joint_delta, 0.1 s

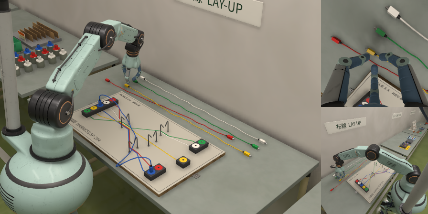R joints -25 57 55 10 58 108, 590 337 40, -1 21 -98, 4 -98 -21, 26, tips 0 -21 147, 18 10 146, -18 10 146. Torso joints 291. Base. Camera -582 -1177 1044, 57 63 -52, 73 -68 -1

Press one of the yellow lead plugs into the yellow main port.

R501501500500497498501t500500500i499499500m500499500 B500500500
